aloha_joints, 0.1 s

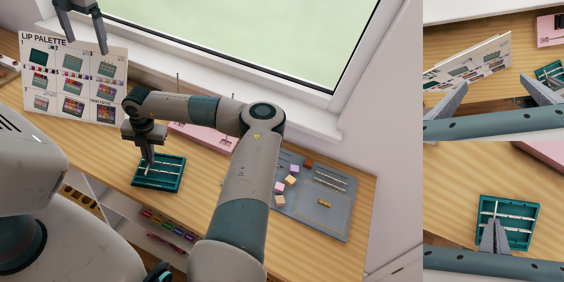R joints 89 -5 -99 95 -92 81 82, 474 162 44, 0 -1 -100, 31 -95 1, 3. L joints 116 58 -98 86 -77 105 -151, 605 458 317, 0 0 -100, 0 -100 0, 128. Torso joints 658. Base. Camera 42 -243 813, 60 26 -76, 45 -89 6
[2.028, 1.006, -1.704, 1.500, -1.346, 1.839, -2.633, 1.00, 1.546, -0.081, -1.731, 1.657, -1.614, 1.419, 1.431, 0.02, 0.658, 0.000, 0.000, 0.000]

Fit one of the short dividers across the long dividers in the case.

[2.028, 1.006, -1.704, 1.500, -1.346, 1.839, -2.633, 1.00, 1.534, -0.079, -1.742, 1.658, -1.628, 1.410, 1.432, 0.00, 0.658, 0.000, 0.000, 0.000]
